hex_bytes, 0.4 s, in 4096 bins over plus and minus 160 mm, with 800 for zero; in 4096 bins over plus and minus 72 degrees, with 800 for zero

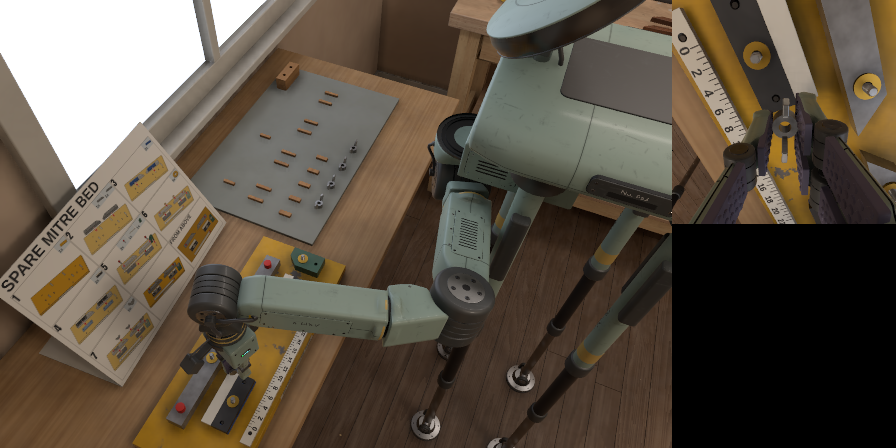R -164 916 396, 0 100 1, -71 0 71, 15. Base. Camera 1007, 1 79 61, 100 -1 0

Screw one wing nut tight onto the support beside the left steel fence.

9C66F589A8047F8822FF0800800800
